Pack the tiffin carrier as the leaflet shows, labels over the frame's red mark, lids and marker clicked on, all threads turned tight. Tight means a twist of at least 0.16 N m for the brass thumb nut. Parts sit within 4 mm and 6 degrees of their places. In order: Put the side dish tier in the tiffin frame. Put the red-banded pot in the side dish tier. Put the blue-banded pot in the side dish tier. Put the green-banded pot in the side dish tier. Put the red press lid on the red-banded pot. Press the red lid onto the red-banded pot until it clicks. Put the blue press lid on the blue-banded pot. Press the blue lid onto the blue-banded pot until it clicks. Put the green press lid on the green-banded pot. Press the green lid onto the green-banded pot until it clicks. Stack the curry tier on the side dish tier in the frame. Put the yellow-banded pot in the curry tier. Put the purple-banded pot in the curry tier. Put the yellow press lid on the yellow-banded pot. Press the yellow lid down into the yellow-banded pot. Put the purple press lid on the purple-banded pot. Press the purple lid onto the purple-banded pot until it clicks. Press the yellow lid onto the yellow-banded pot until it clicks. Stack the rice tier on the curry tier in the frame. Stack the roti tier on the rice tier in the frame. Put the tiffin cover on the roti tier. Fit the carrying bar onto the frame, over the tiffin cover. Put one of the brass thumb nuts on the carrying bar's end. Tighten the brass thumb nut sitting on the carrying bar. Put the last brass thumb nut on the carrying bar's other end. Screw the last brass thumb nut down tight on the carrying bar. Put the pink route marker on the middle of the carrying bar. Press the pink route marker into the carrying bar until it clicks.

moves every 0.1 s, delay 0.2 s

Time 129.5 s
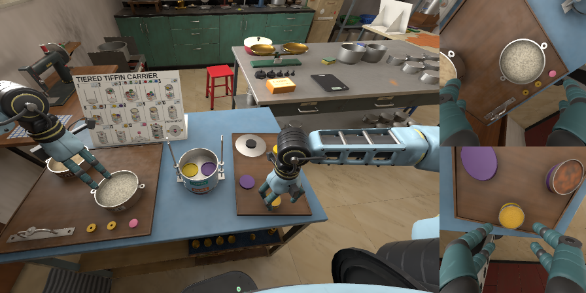C548 R545624309510599492596493528062t518461631i519539631m481538631r481461631e611550291 L403599321500600500583500445112t519582621i519416620m481416620r481584620e378546249 E485548

R501519499e496503505
R500512499e498499504
hold
hold
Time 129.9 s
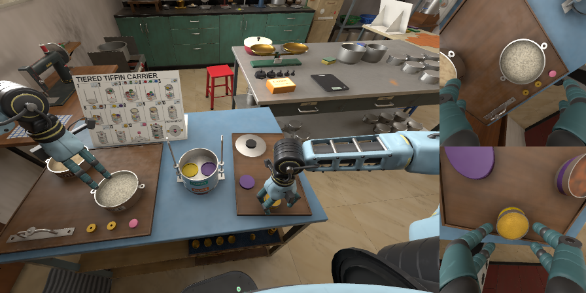C548 R546632308510599492596493528062t518461631i519539631m481538631r481461631e609552292 L403599321500600500583500445112t519582621i519416620m481416620r481584620e378546248 E485548

hold
hold
Rt500512500i500488500m500488500r500512500
hold
Rt500512500i500488500m500488500r500512500
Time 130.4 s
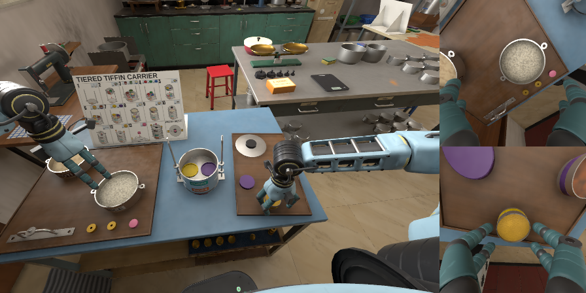C548 R545633309510599492596493528061t518462631i519539631m481538631r481462631e609551293 L403600321500600500583500445112t519582621i519416620m481416620r481584620e378546248 E485548

Rt500502499i500497499m500499499r500501499
Rt500505498i500491498m500496498r500504498
Rt500509497i500485497m500491497r500509497
Rt500511498i500483497m500488497r500512497
